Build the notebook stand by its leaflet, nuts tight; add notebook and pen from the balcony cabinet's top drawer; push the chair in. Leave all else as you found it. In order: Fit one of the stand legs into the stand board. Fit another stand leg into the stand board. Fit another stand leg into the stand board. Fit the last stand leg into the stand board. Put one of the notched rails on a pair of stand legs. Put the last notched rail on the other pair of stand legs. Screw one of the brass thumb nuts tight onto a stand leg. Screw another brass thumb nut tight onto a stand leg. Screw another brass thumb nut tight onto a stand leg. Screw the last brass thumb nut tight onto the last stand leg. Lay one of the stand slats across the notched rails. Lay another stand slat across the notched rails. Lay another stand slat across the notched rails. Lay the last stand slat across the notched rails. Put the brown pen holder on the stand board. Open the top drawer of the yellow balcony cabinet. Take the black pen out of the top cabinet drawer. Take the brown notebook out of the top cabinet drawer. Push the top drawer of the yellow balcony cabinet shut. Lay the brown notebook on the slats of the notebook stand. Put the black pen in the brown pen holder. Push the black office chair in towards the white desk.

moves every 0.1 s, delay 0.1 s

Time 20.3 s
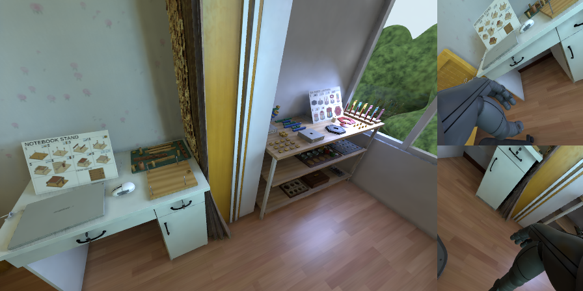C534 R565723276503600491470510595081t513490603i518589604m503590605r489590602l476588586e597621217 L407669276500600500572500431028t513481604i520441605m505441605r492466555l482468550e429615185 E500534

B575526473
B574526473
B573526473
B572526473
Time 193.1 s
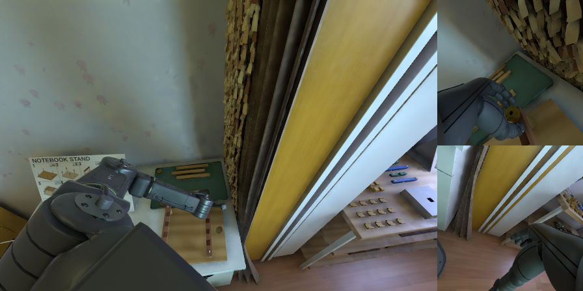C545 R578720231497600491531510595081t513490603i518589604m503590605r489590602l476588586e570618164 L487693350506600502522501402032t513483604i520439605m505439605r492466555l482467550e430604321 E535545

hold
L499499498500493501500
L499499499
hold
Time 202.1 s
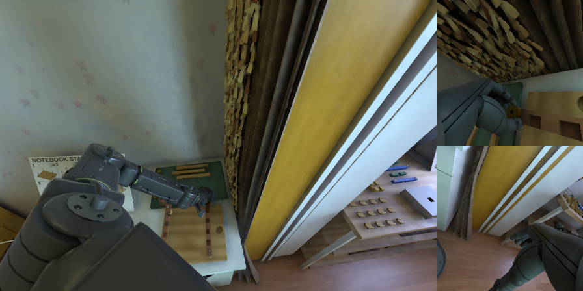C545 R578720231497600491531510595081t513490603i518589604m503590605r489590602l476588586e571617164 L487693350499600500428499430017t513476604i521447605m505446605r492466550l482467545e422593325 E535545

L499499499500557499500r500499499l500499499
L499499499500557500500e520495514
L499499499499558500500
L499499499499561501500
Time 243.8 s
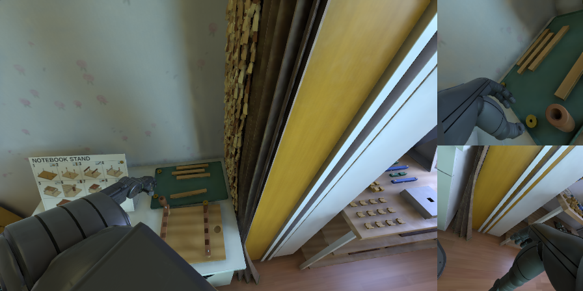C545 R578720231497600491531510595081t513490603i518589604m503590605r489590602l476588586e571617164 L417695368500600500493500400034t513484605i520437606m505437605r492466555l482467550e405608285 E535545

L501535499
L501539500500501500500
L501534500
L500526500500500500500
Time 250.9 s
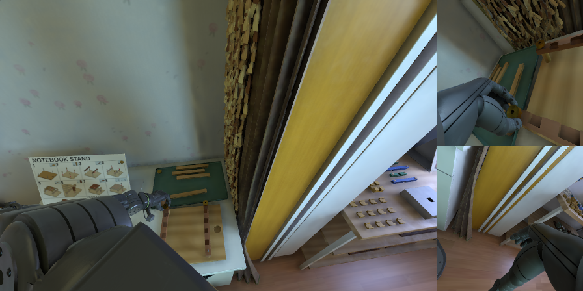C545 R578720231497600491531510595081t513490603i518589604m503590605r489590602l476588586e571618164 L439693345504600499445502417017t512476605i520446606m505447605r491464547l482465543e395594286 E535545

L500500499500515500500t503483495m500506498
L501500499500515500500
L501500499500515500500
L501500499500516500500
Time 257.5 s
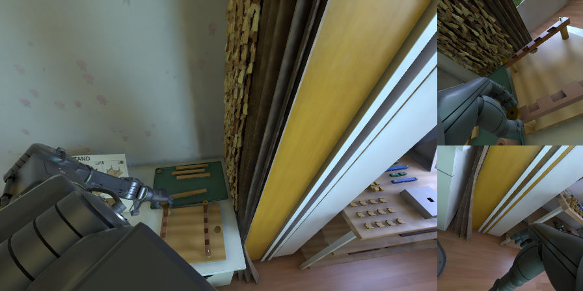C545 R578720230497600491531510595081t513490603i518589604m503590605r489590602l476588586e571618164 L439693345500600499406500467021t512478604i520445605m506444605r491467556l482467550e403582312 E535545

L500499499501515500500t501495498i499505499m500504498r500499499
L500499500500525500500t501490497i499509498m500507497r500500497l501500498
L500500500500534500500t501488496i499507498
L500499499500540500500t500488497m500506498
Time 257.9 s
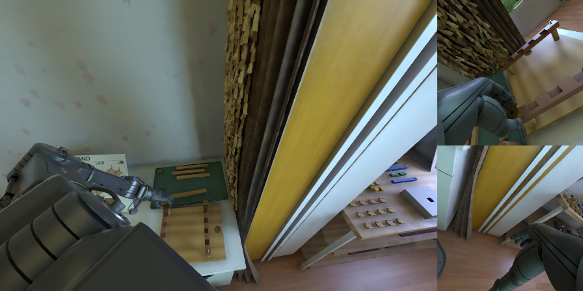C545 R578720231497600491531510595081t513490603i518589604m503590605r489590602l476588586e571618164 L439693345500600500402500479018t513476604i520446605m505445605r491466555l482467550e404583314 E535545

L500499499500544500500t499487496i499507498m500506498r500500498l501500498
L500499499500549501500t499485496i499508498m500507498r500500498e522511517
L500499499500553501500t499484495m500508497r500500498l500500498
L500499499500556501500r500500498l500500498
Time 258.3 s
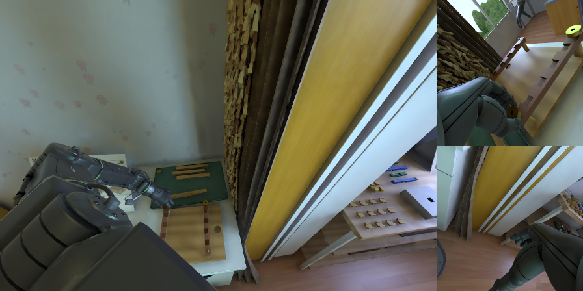C545 R578720230497600491531510595081t513490603i518589604m503590605r489590602l476588586e571618164 L439693345501600501403501524017t514476604i520447605m505446605r491467552l483467547e409586317 E535545

L500499500500559501500r500500498
L500499500500561501500m499508497r500499498l500499498
L500499500500563501500
L500499500500565501500
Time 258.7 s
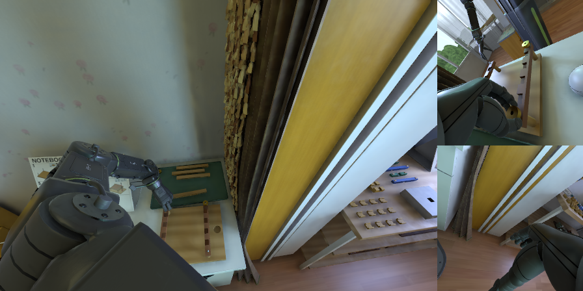C545 R578720230497600491531510595081t513490603i518589604m503590605r489590602l476588586e571617164 L439693345501600501435500576017t513476604i520447605m506446605r492467550l482467545e417589322 E535545

L501500499500567501500r500499499l500499499
L501500499500570501500
L501499499500572501500
L501499499500572501500
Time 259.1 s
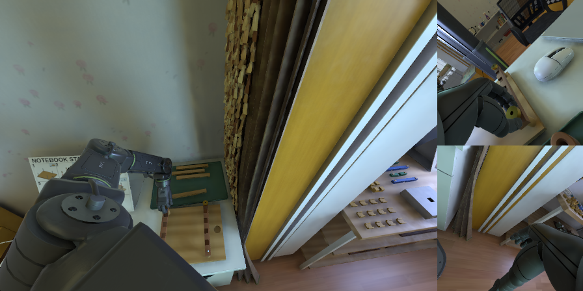C545 R578720230497600491531510595081t513490603i518589604m503590605r489590602l476588586e570617164 L438693345500600501500499600016t513476604i520448605m505446605r492465548l482465544e424591327 E535545

L501499499500563500500r500499499l500500499
L501499499500551500500
L501499499499533500500
hold
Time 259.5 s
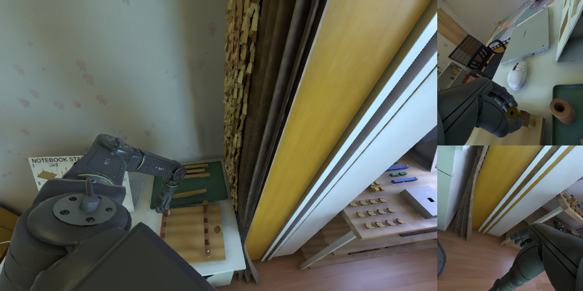C545 R578720230497600491531510595081t513490603i518589604m503590605r489590602l476588586e570617164 L438693345500600500564500576016t513476604i520447605m505446605r492465547l481465543e427589329 E535545

hold
hold
hold
L500499498501498500500t500488496i499505498m500505498
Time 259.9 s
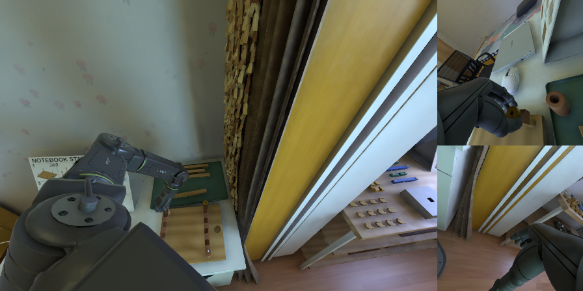C545 R578720230497600491531510595081t513490603i518589604m503590605r489590602l476588586e571617164 L439693345500600499575500566016t513476604i520447605m505446605r492464547l481465543e428589329 E535545

L500499499501494500500t500496499i500502499m500502499
L500499499500485500500t500501500i500499500m500499500
L500499499500473500500t500501500i500499500m500499500
L500500498500455500500t500502500i500498500m500498500
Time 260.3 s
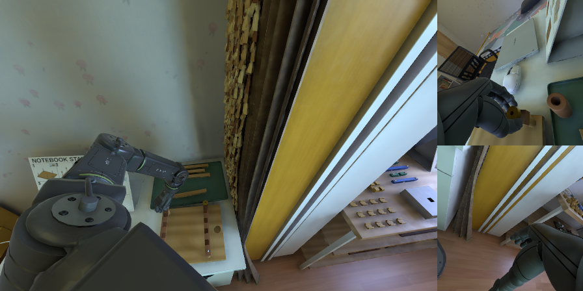C545 R578720230497600491531510595081t513490603i518589604m503590605r489590602l476588586e571617164 L439693345500600500569500572019t513477604i520446605m505445605r492464547l481465543e428589329 E535545

L500500498500439500500t500502500i500498500m500498500e495504495
L500500499500428500500t500506500i500493500m500495500r500500501l500500501
L500499500500422500500t500506500m500495500r500502503
L500499500500420499500r500501505l500501503
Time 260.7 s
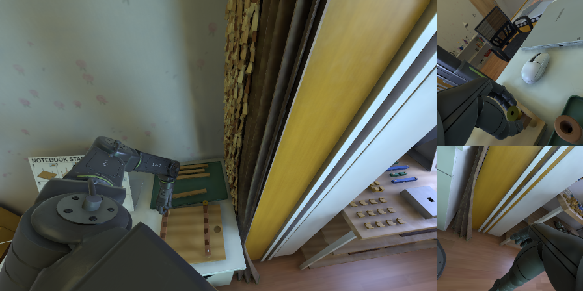C545 R578720230497600491531510595081t513490603i518589604m503590605r489590602l476588586e570617164 L439693345500600500513500599028t513481604i520441605m505441605r492465548l481465543e426591328 E535545

L499499500501419499500t500501500r500501503l501502505
L499498500501419499500t500499500r500500502
L498498500500420500500m501500500r500500502l500500503
L498498501500422500500l500500501
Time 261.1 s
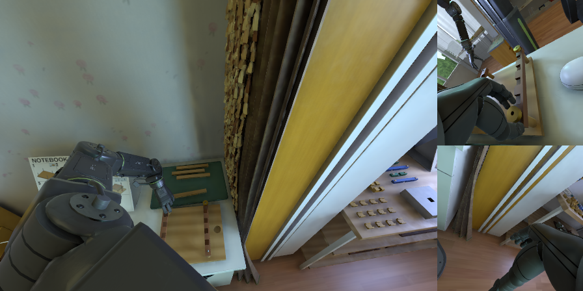C545 R578720230497600491531510595081t513490603i518589604m503590605r489590602l476588586e571617164 L439693345500600500433500574033t513484604i520438605m505439605r492466552l482467548e418590323 E535545

L498498500500425499500r500500502l500500501
L498498500500431499500r500500502l501500501
L498498499500438499500
L498499499500451500500r500500502l500500501
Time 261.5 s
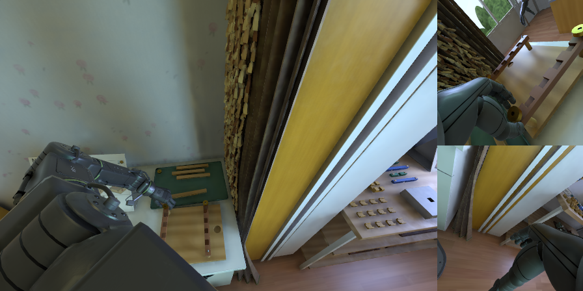C545 R578720230497600491531510595081t513490603i518589604m503590605r489590602l476588586e571617164 L439693345501600500400501505032t513483604i520438605m506439605r492466554l482467549e408585317 E535545

L498499498500464501500
L499500498500478501500
hold
hold
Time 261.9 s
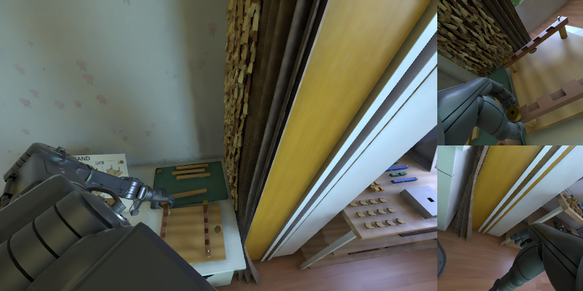C545 R578720231497600491531510595081t513490603i518589604m503590605r489590602l476588586e571617164 L439693345500600500406500466032t513483604i520438605m506439605r492466556l482467550e403582313 E535545

hold
L500499499
hold
Lt500498500i500503500m500503500
L500500499500501500500t500492500i500508500m500505500
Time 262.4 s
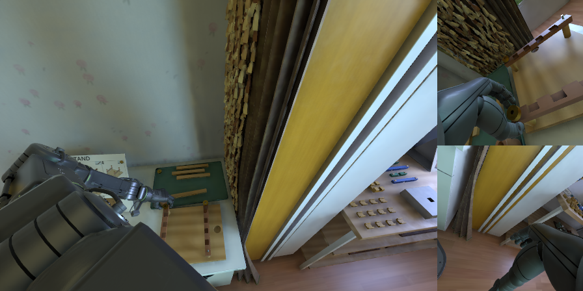C545 R578720230497600491531510595081t513490603i518589604m503590605r489590602l476588586e571617164 L439693345500600500407500464032t513483604i520438605m506439605r492466556l482467550e403582312 E535545

L500500499500502500500t500490500i500505500m500505500
L500500499500503500500t500496500i500505500m500505500
L500499499500504500500i500505500m500505500
L500500499500504500500t500497499i499503499m500502499
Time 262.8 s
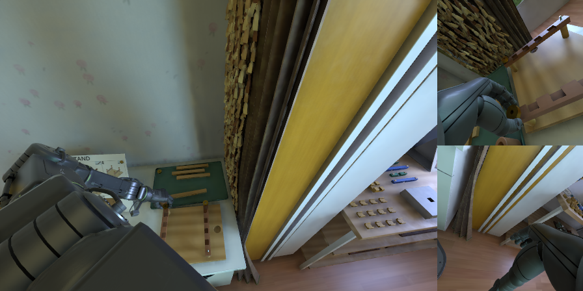C545 R578720231497600491531510595081t513490603i518589604m503590605r489590602l476588586e571617164 L439693345500600500406500466020t513477605i520444606m506444606r492466556l482467550e403582312 E535545

L500500499500506500500t501489497i499505498m499504498r500500498l501500499
L500500500500514500500t501483495i498507498m499506497l501500498
L500499499500525500500t501483494i499508497m499507497r500500497
L500499500500534500500i499509498l501500498
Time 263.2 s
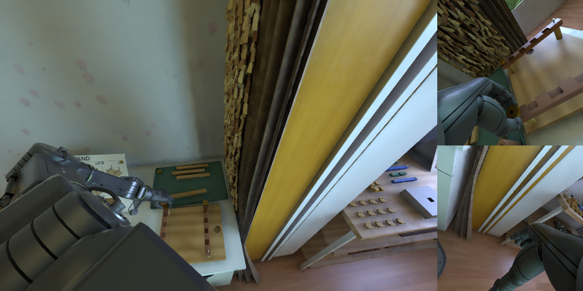C545 R578720231497600491531510595081t513490603i518589604m503590605r489590602l476588586e571617164 L439693345500600500403500475018t513475604i520445605m505446605r492466554l482467548e403582313 E535545

L501499499500540500500t501484495i499510497m500507497r500500498l500500498
L501499499500545500500r500500498
L501499499500549501500r500500498l500500498
L500499499500553501500
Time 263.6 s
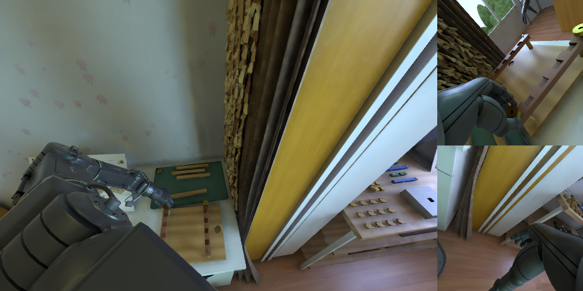C545 R578720230497600491531510595081t513490603i518589604m503590605r489590602l476588586e571617164 L439693345501600500402501517017t513475604i520445605m505446604r492466552l482467546e407585316 E535545

L500499499500556501500t500483495m500506498r500500498l500499498e528513518
L500499499500559501500
L500499499500561501500
L501499499500563501500r500499498l500499499
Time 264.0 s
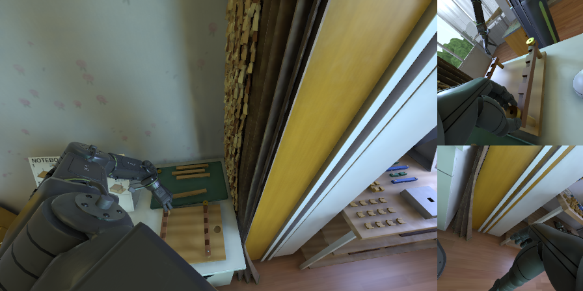C545 R578720230497600491531510595081t513490603i518589604m503590605r489590602l476588586e571617164 L439693345501600501429500570017t512475604i520446605m505446605r492466550l482466544e415589321 E535545

L501499499500565501500
L501499499500568501500
L500499499500570501500
L500499499499572501500r499499499l500500499
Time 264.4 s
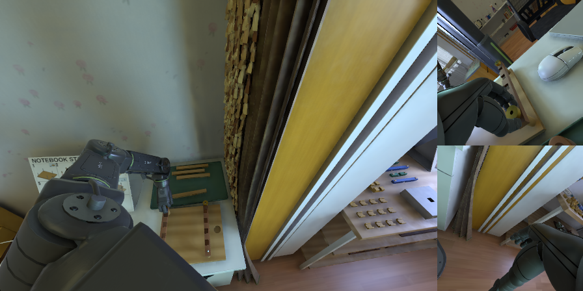C545 R578720230497600491531510595081t513490603i518589604m503590605r489590602l476588586e571617164 L438693345500600501490499600017t512476604i520446605m505446605r492465548l482465544e423591326 E535545

L500499499499572501500
L500499499500563500500
L501499499500551500500
L500499499500533500500
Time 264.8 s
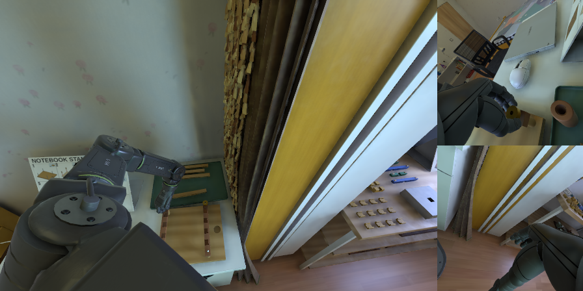C545 R578720230497600491531510595081t513490603i518589604m503590605r489590602l476588586e570617164 L438693345500600500560500580017t512476604i520446605m505446605r491464547l482465543e427590329 E535545

hold
hold
hold
Lt503482494r500499500
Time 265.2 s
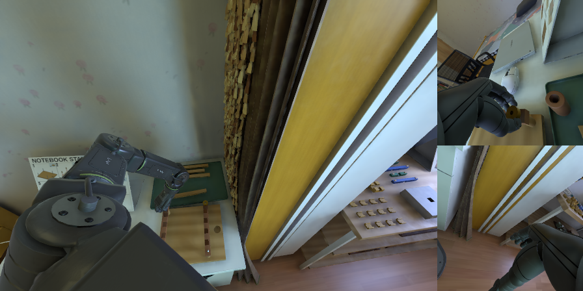C545 R578720230497600491531510595081t513490603i518589604m503590605r489590602l476588586e570617164 L438693345500600500575500566017t512476604i520446605m505446605r491464547l482465543e428589329 E535545

hold
Lt502487496i499506498m500504498
L500499499500498500500t500495499i500502500m500501500r500501500
L500499499500494500500t500501500i500499500m500499500r500501500
L500499499500485500500t500501500i500499500m500499500
L500500499500473500500t500502500i500498500m500498500
L500500499500455500500t500502500i500498500m500498500e499503497
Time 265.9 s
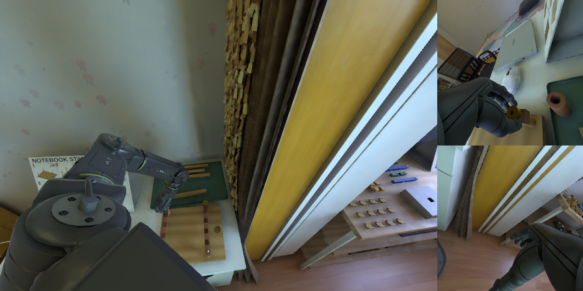C545 R578720230497600491531510595081t513490603i518589604m503590605r489590602l476588586e570617164 L439693345500600500572500570020t512478605i521445605m505445605r491465547l482465543e428590329 E535545

L499500498500439500500t500506500i500495500m500495500r500500501l500500501
L499499499500428500500t501506500m500495500l500501503
L499499499500422500500t501504500r500501505
L500499500500420499500t501501500i499498500m501498500r500501504l501501505
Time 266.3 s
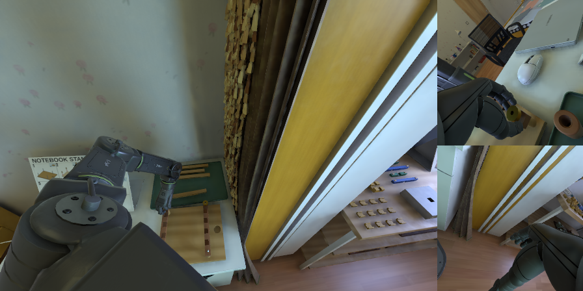C545 R578720230497600491531510595081t513490603i518589604m503590605r489590602l476588586e570617164 L438693345500600500524500597029t512482605i521440605m505440605r491465548l481466544e427591328 E535545

L500499500501419499500l500500503
L499499500501419499500r500500502
L499498501500420500500l500500501
L499498501500422499500r500500502
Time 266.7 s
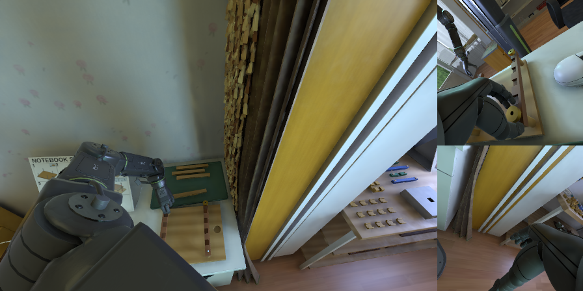C545 R578720230497600491531510595081t513490603i518589604m503590605r489590602l476588586e571617164 L439694345500600500442500581032t513484605i520439605m506438605r492466552l481466548e419591323 E535545

L499498500500425499500
L498498500500431499500r500500502l500500501
L498498499500438500500
L498498499500451500500
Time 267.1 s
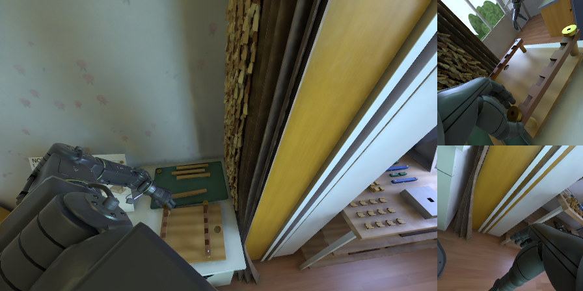C545 R578720230497600491531510595081t513490603i518589604m503590605r489590602l476588586e571617164 L439693345500600500401500513032t513483605i520438605m506438605r492466554l482467549e408586316 E535545

L498499498500463500500l501500501
L499500498500478500500
L500500498
L500500499500496500500l500501500
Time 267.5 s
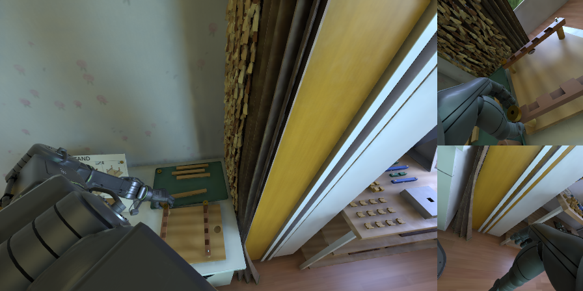C545 R578720231497600491531510595081t513490603i518589604m503590605r489590602l476588586e571618164 L439693345500600500405500467032t513483605i520438605m506438605r492466555l482467550e403583312 E535545

hold
hold
hold
L501499499500501500500t500497500i500503500m500503500
L501499499500502500500t500491500i500508500m500508500
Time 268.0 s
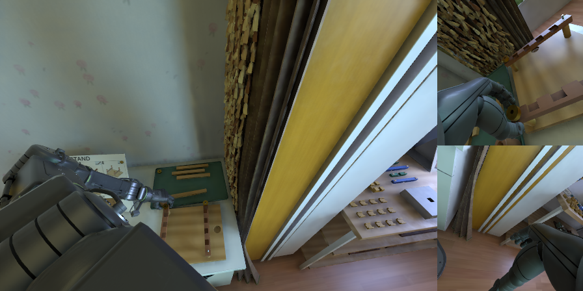C545 R578720230497600491531510595081t513490603i518589604m503590605r489590602l476588586e571618164 L439693345500600500407500464032t513483605i520438605m506438605r492466555l482467550e403583312 E535545

L501499500500503500500t500497500i500501500m500501500
L500499500500504500500t500491498i500504499m500504499r500500499l500500499
L500499499500504500500t500497500i500504500m500504500r500501500l501500500
L500499499500506500500t500501500i500504500
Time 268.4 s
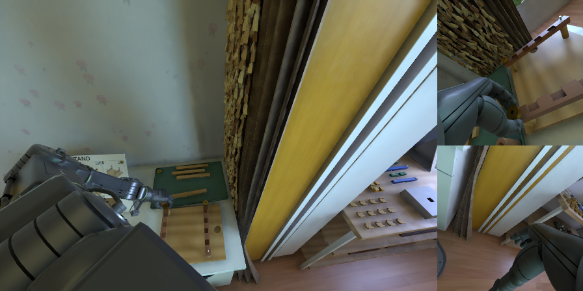C545 R578720231497600491531510595081t513490603i518589604m503590605r489590602l476588586e571618164 L439693345500600500406500467023t513478604i520443605m506442605r492466555l482467550e403583312 E535545

L501499499500515500500t500501500i500499500m500499500r500500501l500500501
L500500499500525500500t500492498i500501499m500501499r500500499l500499500
L500500499500534500500t501485496i499504499m499504498r500500498l500500498
L500499499500540500500t501482495i499507498m499507497
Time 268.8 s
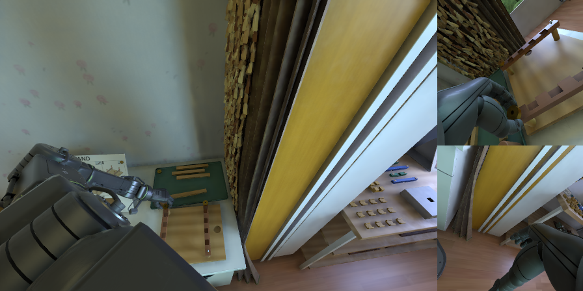C545 R578720231497600491531510595081t513490603i518589604m503590605r489590602l476588586e571618164 L439693345501600500402501479021t513478604i520444605m506444605r492466555l482467550e404583314 E535545

L501499500500545501500i499507498r500500497l501500498
L501499500500549501500t500483495i499508498m500508497l501500498e522511516
L501499500500553501500r500500498
L501499500500556501500r500500498l500500498
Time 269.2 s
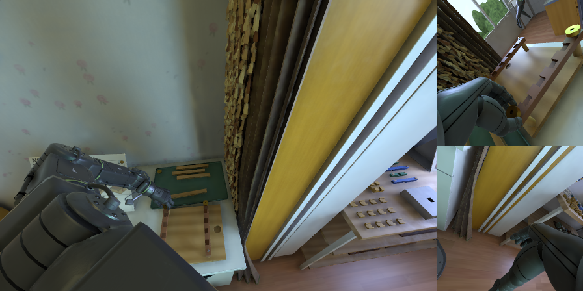C545 R579720230497600491531510595081t513490603i518589604m503590605r489590602l476588586e571617164 L439693345501600500403501524017t514475604i519446605m505446604r492466552l483467547e409586317 E535545

L501499500500559501500r500500498l500500498
L501499500500561501500r500500498
L501499499500563500500
L501500499500565500500t499483495r500499498l500499498
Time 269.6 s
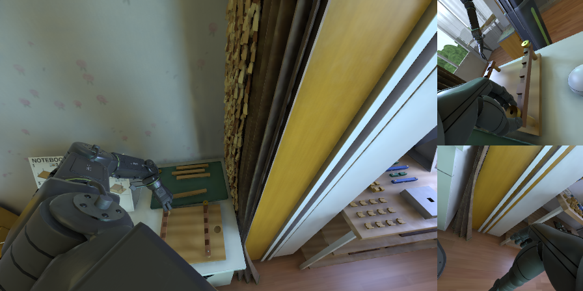C545 R578720230497600491531510595081t513490603i518589604m503590605r489590602l476588586e571617164 L439693345500600500435500576017t514476604i519446605m505446605r492467550l482467545e417590322 E535545

L501500499500568500500
L501500499500570501500
L501499499500572501500
L501499499500571501500t499483494r500499499l500499500e515493512
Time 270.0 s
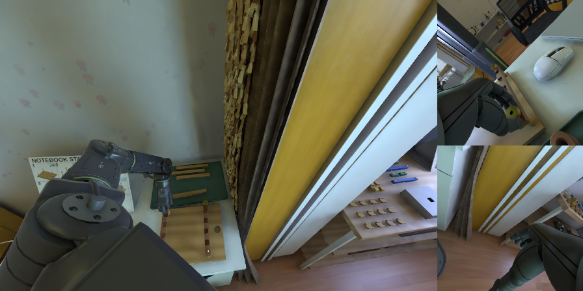C545 R578720230497600491531510595081t513490603i518589604m503590605r489590602l476588586e571617164 L438693345501600500500500600017t514476605i519446605m505446605r492466548l482466543e425591326 E535545

L501499499500563501500
L501499499500551500500
L501500499500533500500
Lr499499499
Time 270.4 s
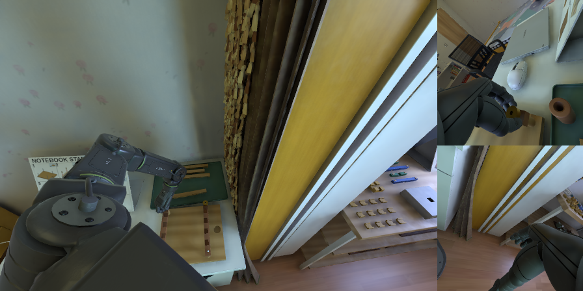C545 R578720230497600491531510595081t513490603i518589604m503590605r489590602l476588586e570617164 L438693345500600500564500577017t513476604i519446605m505446605r492465547l482465543e428589329 E535545

hold
hold
L500499498
hold
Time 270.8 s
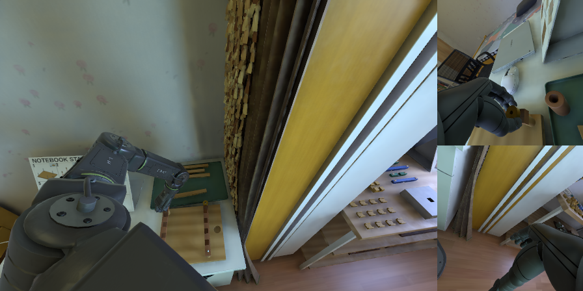C545 R578720230497600491531510595081t513490603i518589604m503590605r489590602l476588586e570618164 L439693345500600500575500566017t513475604i519446605m505446605r491464547l482465543e429589330 E535545

hold
L500499498500498500500t500487496i500505498m500506498
L500499498500495500500t500496499i500502500m500502500
L500499498500485500500t500501500i500499500m500499500
L500500499500473500500t500501500m500499500
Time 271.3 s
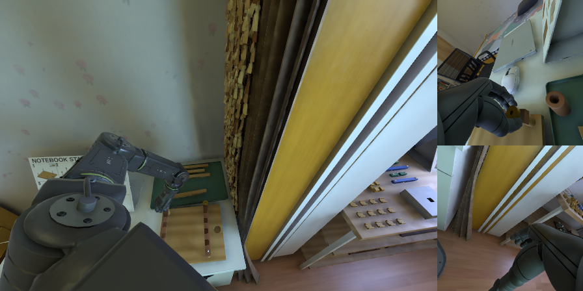C545 R578720230497600491531510595081t513490603i518589604m503590605r489590602l476588586e570618164 L439693345500600500573500568018t513476604i520446605m505445605r491464547l482465543e428589330 E535545

L500500499500455500500t500501500i499498500m500498500
L500500499500439500500t500502500i500497500m500497500
L500499499500428500500t500506500i500494500m500495500r500501501l500500501
L500499500500422500500l500501503
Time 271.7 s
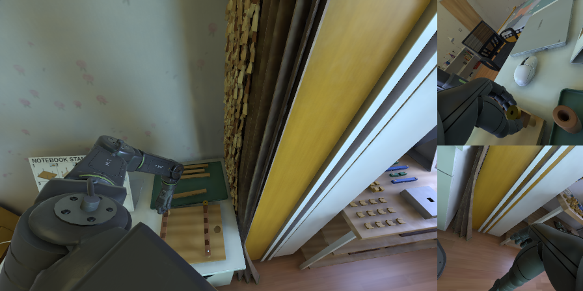C545 R578720230497600491531510595081t513490603i518589604m503590605r489590602l476588586e570618164 L439694345500600500533500594024t513479605i519443605m505442605r491464547l482465543e428591329 E535545

L499499500500420499500t500503500m500497500r500501505
L499499500500420499500t500501500r500501504l501502503
L499498500500420499500l501501503
L499498501501420499500r500502503
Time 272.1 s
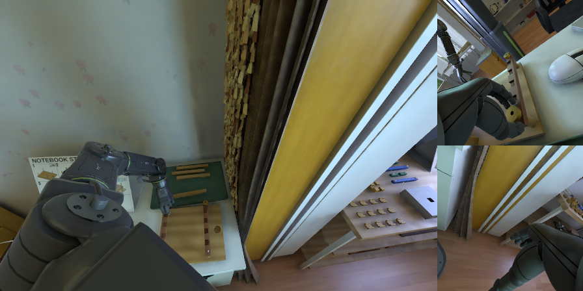C545 R578720230497600491531510595081t513490603i518589604m503590605r489590602l476588586e571618164 L439694345500600500451500587032t513483605i520439605m505439605r491466551l482467547e422592324 E535545

L499498501501422500500r500501503l501501502
L498498500500425500500r500500502l500500501
L498498500500431500500r500500501l500500501
L498498499500438499500r500499501l500500501
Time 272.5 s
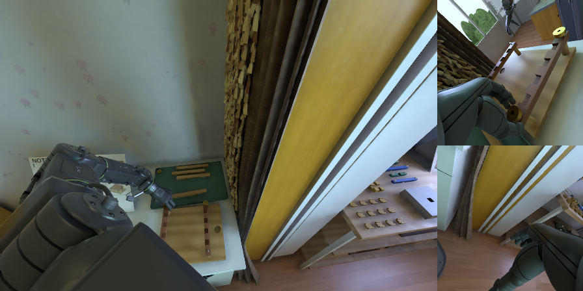C545 R578720230497600491531510595081t513490603i518589604m503590605r489590602l476588586e571618164 L439694345500600500403500522032t513483605i520439605m505439605r491467554l482468549e410587318 E535545

L498499499500451500500
L498500498500463500500
L499500498500478501500r500500501
hold
